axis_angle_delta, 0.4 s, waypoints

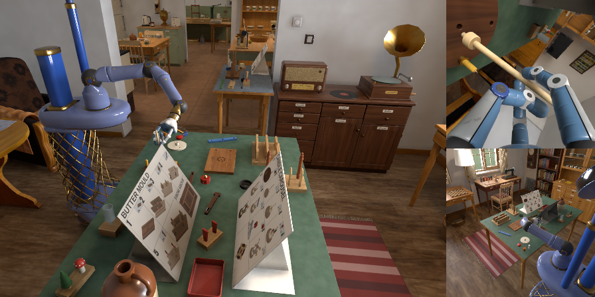R 540 -363 155, -25 -86 -44, -11 -42 90, 18, tips 0 27 101, 11 4 147, -11 4 147. Base. Camera 943 -1521 801, -7 87 -49, 100 9 1

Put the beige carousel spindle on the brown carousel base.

position: 0.1 0.0 -0.2; rotation: -0.92 0.33 0.20 1.7; gripper: 0.3; thumb: 0.0 0.1 0.1; index: -0.8 -0.1 -0.3; middle: 0.8 -0.2 -0.4
base: 0.0 0.0 0.0
